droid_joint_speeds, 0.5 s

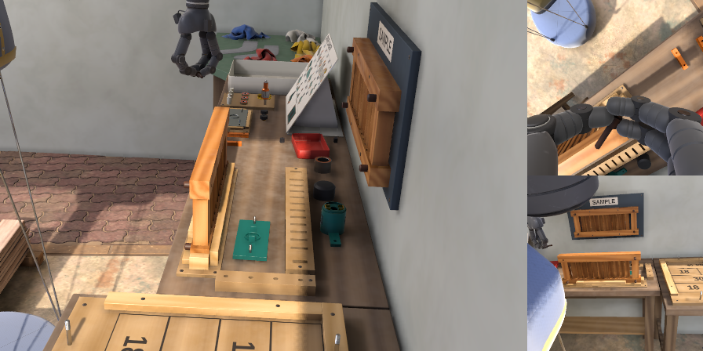R joints 111 3 -113 102 -68 17 138, 658 150 259, -2 -5 -100, 65 76 -5, 0, tips 0 -13 158, 15 0 155, -15 13 160. Torso joints 826. Base. Camera 909 -1468 698, -3 91 -41, 100 5 4

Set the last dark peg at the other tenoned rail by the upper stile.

[0.14, 0.02, -0.15, 0.19, 0.06, 0.00, -1.33, 1.00, 0.000, 0.000, 0.000, 0.000, 0.000, 0.000, 0.000, 0.000, 0.000, 0.001, 0.000, 0.000, 0.000]
